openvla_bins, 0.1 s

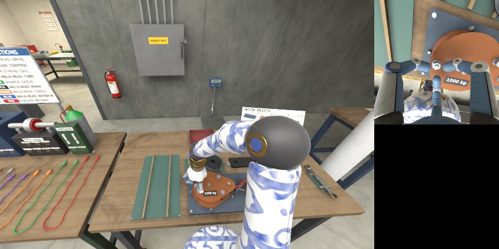R 45 304 695, 0 80 60, 98 13 -17, 27, tips 0 -22 133, 19 11 133, -19 11 133. Base. Camera 745, 0 -80 -60

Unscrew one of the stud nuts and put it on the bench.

128 130 130 128 118 120 48 128 128 128 128 128 128 128 128 128 128 128 128
